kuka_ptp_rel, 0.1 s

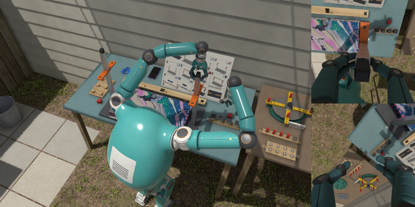R joints 119 98 -62 113 111 -109 -14, 408 -347 1136, 14 -7 -99, 50 87 1, 60, tips 0 -39 145, 12 38 146, -12 38 147. L joints 157 25 -103 55 -39 99 -17, 458 -75 1197, 0 2 -100, 26 -97 -2, 24, tips 0 20 145, 12 -21 146, -12 -21 146. Torso joints 424. Base. Camera -631 -639 2346, 50 43 -75, 61 -79 -4

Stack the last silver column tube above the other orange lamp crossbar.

R: GRIP(60.2)
L: GRIP(10.2)
L: SET_thumb({thumb_x 0.0, thumb_y 21.7, thumb_z 10.1})
L: SET_index({index_x 0.0, index_y -19.3, index_z 7.8})
L: SET_middle({middle_x 0.0, middle_y -17.7, middle_z 6.4})
